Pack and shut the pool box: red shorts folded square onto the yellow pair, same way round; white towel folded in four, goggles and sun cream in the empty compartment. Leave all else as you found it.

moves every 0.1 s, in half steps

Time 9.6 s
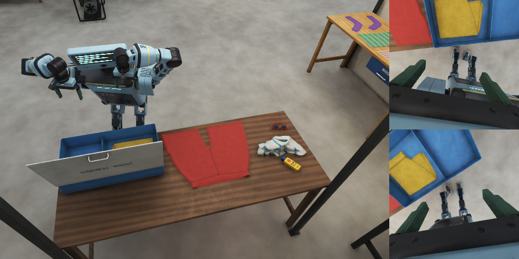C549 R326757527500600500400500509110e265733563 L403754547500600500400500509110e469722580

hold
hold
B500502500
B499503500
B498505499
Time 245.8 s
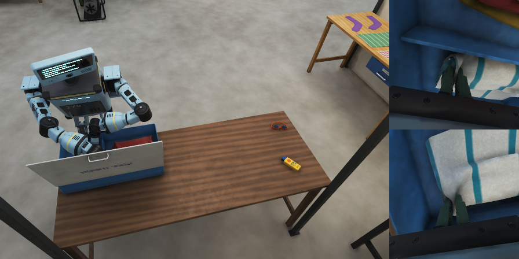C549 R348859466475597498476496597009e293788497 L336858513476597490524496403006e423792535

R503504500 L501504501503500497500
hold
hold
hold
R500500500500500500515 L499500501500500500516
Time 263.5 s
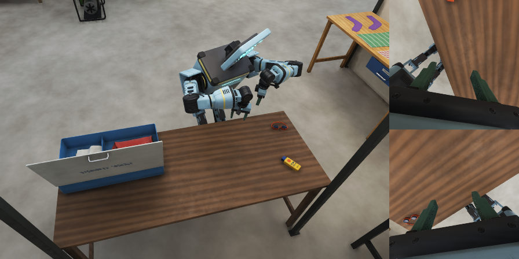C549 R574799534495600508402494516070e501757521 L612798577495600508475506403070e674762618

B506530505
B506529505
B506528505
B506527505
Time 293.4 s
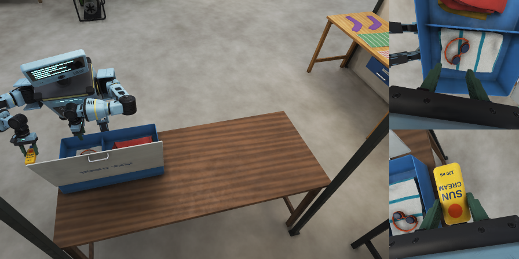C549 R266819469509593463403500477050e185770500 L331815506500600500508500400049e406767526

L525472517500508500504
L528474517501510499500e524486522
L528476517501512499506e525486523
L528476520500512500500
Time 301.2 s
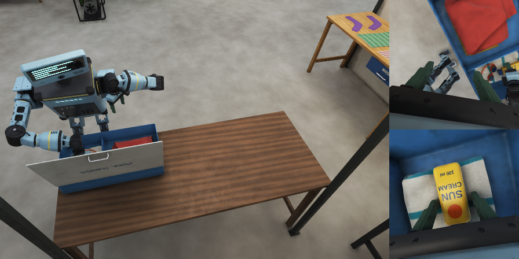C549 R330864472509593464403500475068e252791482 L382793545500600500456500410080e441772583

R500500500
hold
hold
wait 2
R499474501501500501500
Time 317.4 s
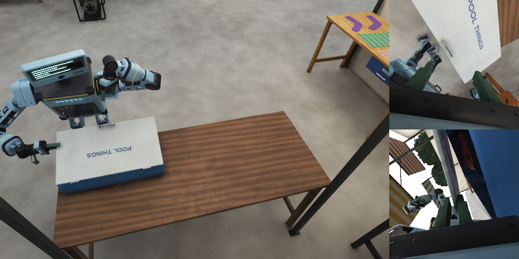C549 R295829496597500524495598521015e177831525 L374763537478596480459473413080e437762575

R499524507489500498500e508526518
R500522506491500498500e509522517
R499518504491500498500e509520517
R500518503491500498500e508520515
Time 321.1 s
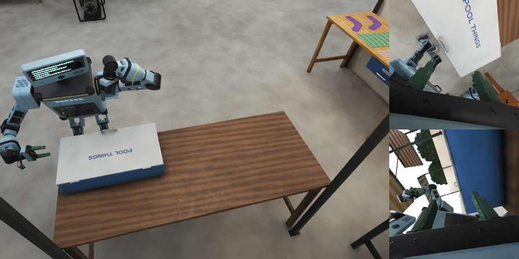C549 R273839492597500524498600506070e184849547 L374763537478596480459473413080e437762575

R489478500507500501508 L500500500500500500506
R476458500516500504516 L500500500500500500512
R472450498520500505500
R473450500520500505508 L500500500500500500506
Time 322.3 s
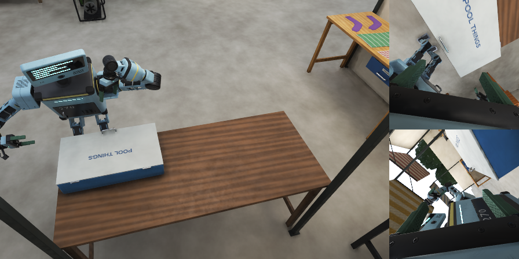C549 R257811492597500524490591541110e169831545 L374763537478596480459473413110e437762575

hold
hold
hold
hold
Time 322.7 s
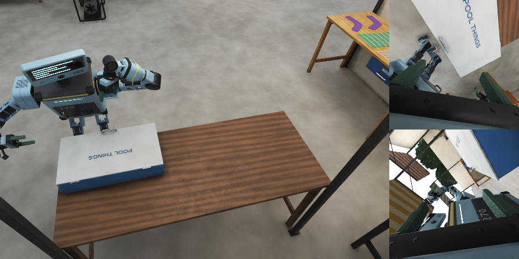C549 R257811492597500524490591541110e169831545 L374763537478596480459473413110e437762575

hold
hold
hold
hold
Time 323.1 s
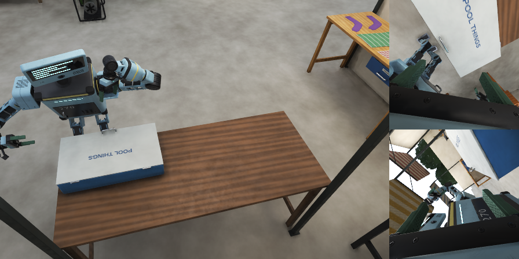C549 R257811492597500524490591541110e169831545 L374763537478596480459473413110e437762575

done
